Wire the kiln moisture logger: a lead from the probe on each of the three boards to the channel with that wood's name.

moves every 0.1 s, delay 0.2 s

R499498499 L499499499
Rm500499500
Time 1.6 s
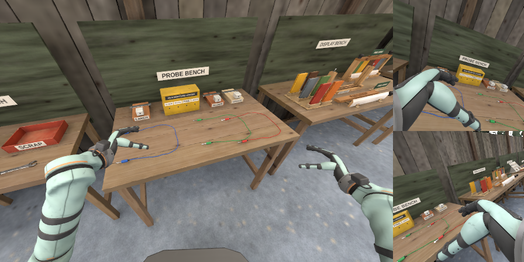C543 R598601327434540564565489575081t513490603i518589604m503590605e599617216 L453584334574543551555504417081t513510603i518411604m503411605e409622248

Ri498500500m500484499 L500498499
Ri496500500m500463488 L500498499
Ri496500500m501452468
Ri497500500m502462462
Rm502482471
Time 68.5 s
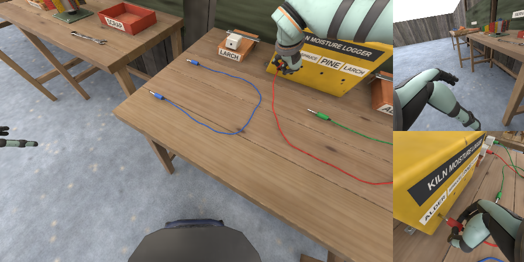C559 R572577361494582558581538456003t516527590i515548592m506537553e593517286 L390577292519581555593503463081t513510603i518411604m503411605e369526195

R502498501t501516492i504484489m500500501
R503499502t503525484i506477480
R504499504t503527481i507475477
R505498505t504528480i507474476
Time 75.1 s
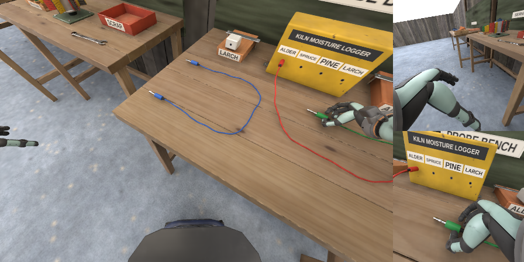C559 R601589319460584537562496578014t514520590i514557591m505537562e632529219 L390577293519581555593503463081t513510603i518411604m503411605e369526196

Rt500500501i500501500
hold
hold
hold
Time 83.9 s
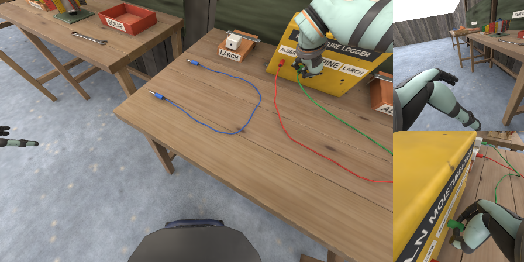C559 R590577359505580560574538444003t512527590i515547592m506538553e603521282 L390577293519581555593502463081t513510603i518411604m503411605e369527197

hold
hold
R504499502
R503499500
R501499499
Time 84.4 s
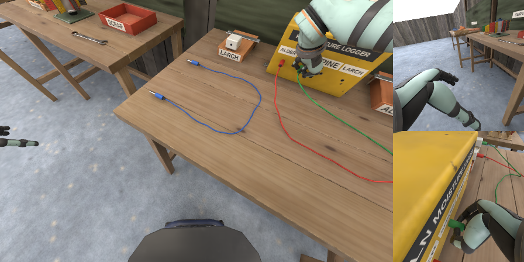C558 R590577360505580560574538444002t512528590i515548592m506538553e602522283 L390577293520581555593502463081t513510603i518411604m503411605e369527197

R501499497
hold
R501499498
hold
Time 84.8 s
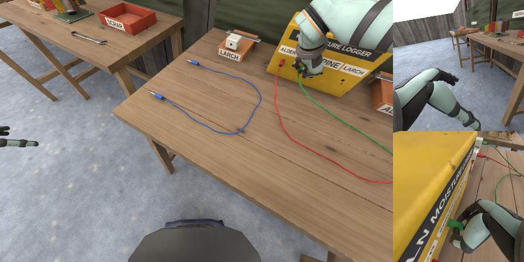C559 R589577358505579560574538444003t514528590i515548592m506538553e603521281 L390577293519581555593502463081t513510603i518411604m503411605e369526196

hold
R501499499t502515492i503483490
R502499500t499500500i500499500
R502498499t500499500i500501500
Rt501498500
R501498499t501498499i500501499
R501497498t501497499i500502499
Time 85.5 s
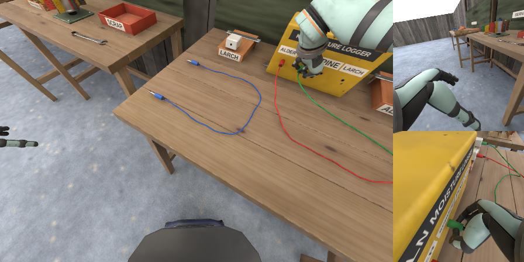C559 R590576359505580560574538444004t513527591i515549593m506538553e603521281 L390577293519581555593503463081t513510603i518411604m503411605e369526196

R501496498t500493500i499509499m500499504
R501494497t500487500i498514499m500498506
R498488494500499500500t499491500m500498506
R494482493499497499500t500496500i499507500m500500505
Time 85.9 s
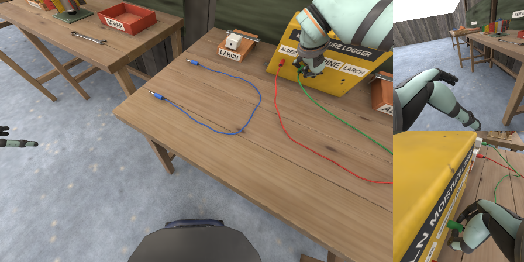C559 R590576358505580560574538444008t514524590i515551592m506538553e603520281 L390577293519581555593503463081t513510603i518411604m503411605e369526195

R484481497499492498500m500500504
R475484503499487497500
R471488506498485496500
R470492508498483496500
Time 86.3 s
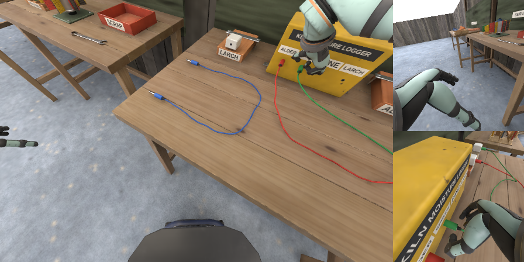C559 R586570357503580560578536448023t513514590i513564592m506536560e602517280 L390577293519581555593503463081t513510603i518411604m503411605e369526196

R470494509499482496500
R471495510500482496500m500500501
R471495510500483496500
R471495509500483496500
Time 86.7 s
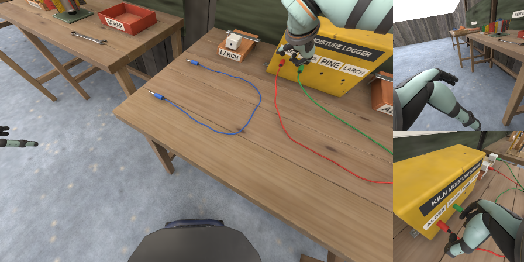C559 R572566360493582557590529469023t513515591i513564592m506536562e596515283 L390577293519581555593503463081t513510603i518411604m503411605e369526196

R471495509500483495500
R471496510500482495500
R471496510501482496500
R472495509501483496500
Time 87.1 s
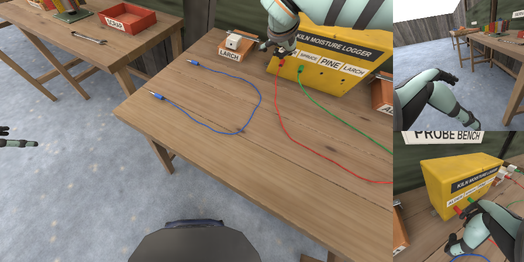C559 R561565364485583554597524490023t514515591i513564592m506536563e590514287 L390577293519581555593503463081t513510603i518411604m503411605e369526196

R472495509502483496500
R472495510502483496500
R471497510502482496500
R471498510503482497500
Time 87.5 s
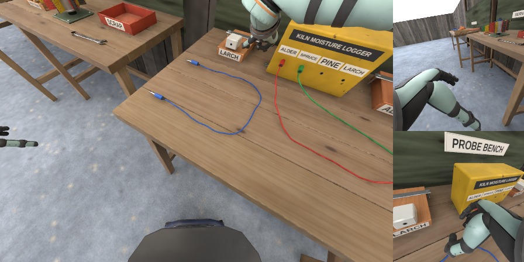C559 R547564369477584550597516517023t514515591i513564592m506536563e584514289 L390577293519581555593503463081t513510603i518411604m503411605e369526196

R472500509503483497500
R472502509503483497500
R472505509503482497500
R473508509504483497500
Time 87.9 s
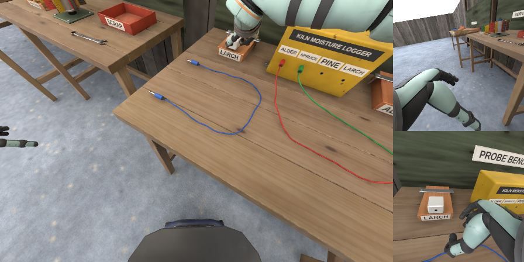C559 R532563374469584544589509545023t514515591i513564592m506536563e578516292 L390577293519581555593502463081t513510603i518411604m503411605e369526196

R474511509504483497500
R476513509504483497500
R479514507504484498500
R482514506504486499500
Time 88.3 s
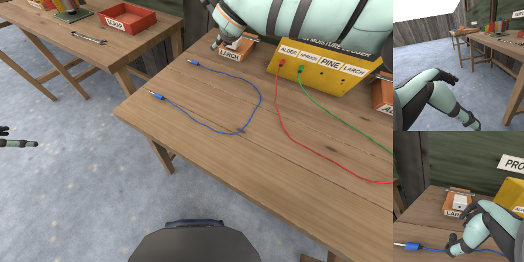C559 R521567378463584540576502565023t514515591i514564592m506536563e573521295 L390577293519581555593502463081t513510603i518411604m503411605e369526196

R485513505503489499500
R488511504502492500500
R493506501
hold
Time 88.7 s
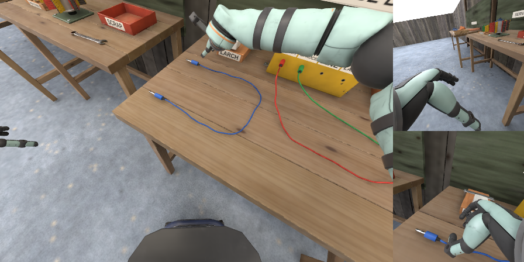C559 R511574382458584535559496581023t514515591i514564592m506536563e570527297 L390577292519581555593503463081t513510603i518411604m503411605e369526195

hold
hold
hold
hold
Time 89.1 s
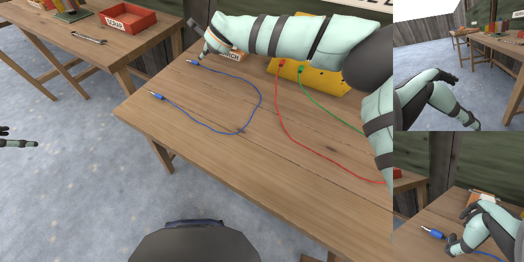C559 R508576382456583534555495583023t514515591i514564592m506536563e569529298 L390577292519581555593503463081t513510603i518411604m503411605e369526195

hold
R502498499
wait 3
R495505502500499500500t500505500i500495500
R490512505
R488517506501499500500
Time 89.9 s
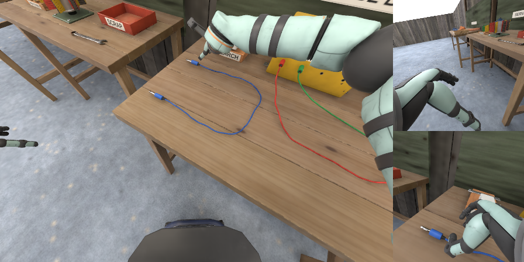C559 R508576383456583534555495583023t514515591i514564592m506536563e569529298 L390577293519581555593503463081t513510603i518411604m503411605e369526196

R488519506501499500500t500501500i500499500
R490517505t500503499i501495498m500500499
R493515504500499500500t500499500i500499500m500501500
R495511502t500502499i500496499
